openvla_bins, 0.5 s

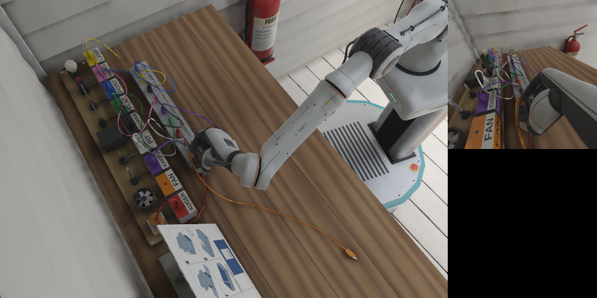R -102 28 1190, -64 37 67, -3 -89 46, 1, tips 22 50 155, 26 79 158, 9 65 88, -14 62 79, -31 60 71. Base. Camera 1119, 0 -46 -89

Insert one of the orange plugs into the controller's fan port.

133 129 138 127 129 129 0 128 130 127 129 126 126 128 128 129 128 127 128 128 128 128 128 128 128
